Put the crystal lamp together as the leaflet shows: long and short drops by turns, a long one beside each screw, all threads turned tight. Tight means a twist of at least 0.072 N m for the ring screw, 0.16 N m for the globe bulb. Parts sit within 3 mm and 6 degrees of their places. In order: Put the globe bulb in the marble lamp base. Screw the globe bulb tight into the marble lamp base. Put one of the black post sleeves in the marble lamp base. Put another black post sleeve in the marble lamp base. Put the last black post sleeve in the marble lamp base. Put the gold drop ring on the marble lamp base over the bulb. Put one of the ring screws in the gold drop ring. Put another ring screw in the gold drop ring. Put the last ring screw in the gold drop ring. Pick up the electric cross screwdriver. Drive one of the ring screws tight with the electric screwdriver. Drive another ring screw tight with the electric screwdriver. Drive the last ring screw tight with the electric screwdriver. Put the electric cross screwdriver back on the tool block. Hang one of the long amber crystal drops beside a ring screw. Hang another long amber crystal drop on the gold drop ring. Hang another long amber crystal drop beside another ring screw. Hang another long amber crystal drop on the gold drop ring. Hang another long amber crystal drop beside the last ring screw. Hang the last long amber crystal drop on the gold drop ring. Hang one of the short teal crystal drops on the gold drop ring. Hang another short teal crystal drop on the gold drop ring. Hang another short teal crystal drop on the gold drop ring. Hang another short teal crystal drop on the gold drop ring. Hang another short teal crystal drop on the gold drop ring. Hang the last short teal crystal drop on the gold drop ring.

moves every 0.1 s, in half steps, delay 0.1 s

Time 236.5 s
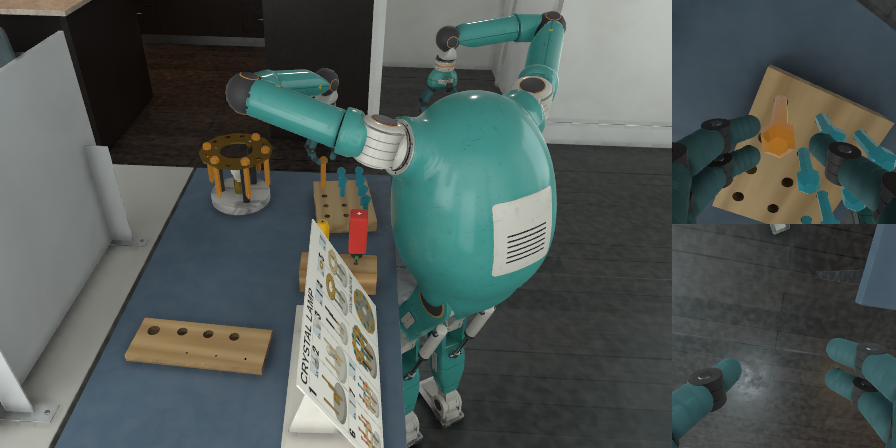C537 R587681634500600500401500486058t500462645i512537647m488536647e661617641 L497700595500600500590500544033t500526646i512476647m488476646e453626538

hold
hold
Lt500494500i500505500m500507501
Lm500510501
Lt500494500i500505500m500504500
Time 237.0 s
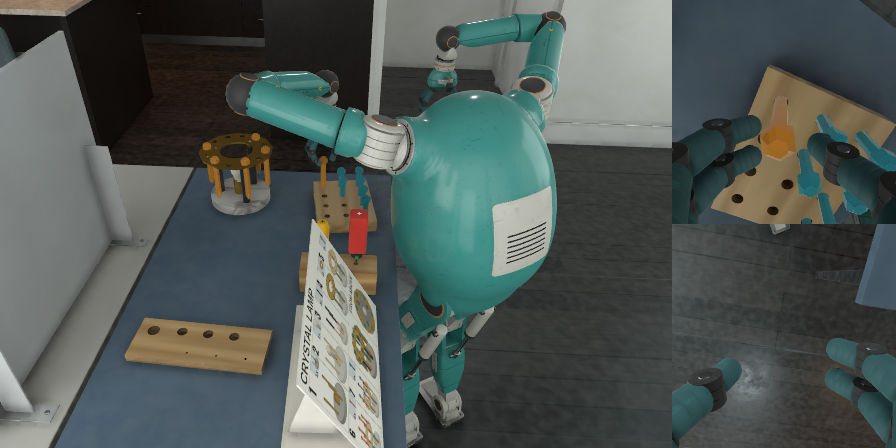C537 R587681634500600500401500486058t500462645i512537647m488536647e661617641 L498700595500600500590500543025t500522646i512479647m488481647e453626538

Lt500494500i500505500m500505500
Lt500495500i500505500
Lt500495498i500503499m500504499
Lt500489495i500509497m500509497
